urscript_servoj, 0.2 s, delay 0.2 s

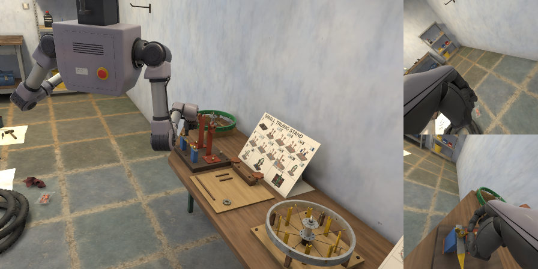R joints -17 9 119 15 -62 -4, 393 -274 123, 5 7 -100, 99 14 6, 0, tips 15 38 108, 21 51 109, 5 45 63, -12 43 56, -28 40 51. L joints -5 39 126 17 -86 42, 440 420 282, 0 0 -100, -93 -37 0, 0, tips 21 -44 81, 20 -47 125, 5 -44 74, -11 -40 66, -27 -38 60. Torso joints 598. Base. Camera -1147 -645 871, 89 16 -42, 21 -98 6
servoj([-0.2988, 0.1513, 2.0731, 0.2584, -1.0736, -0.0674]) # right
rq_move(255) # right
set_thumb([0.015, 0.038, 0.108]) # right
set_index([0.021, 0.051, 0.109]) # right
set_middle([0.005, 0.045, 0.063]) # right
set_ring([-0.012, 0.043, 0.056]) # right
set_little([-0.028, 0.040, 0.051]) # right
servoj([-0.0858, 0.6804, 2.2075, 0.3010, -1.4937, 0.7249]) # left
rq_move(255) # left
set_thumb([0.021, -0.044, 0.081]) # left
set_index([0.020, -0.047, 0.125]) # left
set_middle([0.005, -0.044, 0.074]) # left
set_ring([-0.011, -0.040, 0.066]) # left
set_little([-0.027, -0.038, 0.060]) # left
set_torso([0.598])
set_base([0.000, 0.000, 0.0000])

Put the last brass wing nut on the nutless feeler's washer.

rq_move(239) # right
set_thumb([0.015, 0.028, 0.109]) # right
set_index([0.022, 0.062, 0.110]) # right
set_middle([0.005, 0.044, 0.066]) # right
set_ring([-0.012, 0.042, 0.058]) # right
set_little([-0.028, 0.039, 0.053]) # right
set_index([0.020, -0.048, 0.125]) # left
set_middle([0.005, -0.043, 0.075]) # left
set_little([-0.027, -0.037, 0.060]) # left
set_base([0.000, 0.000, -0.0001])
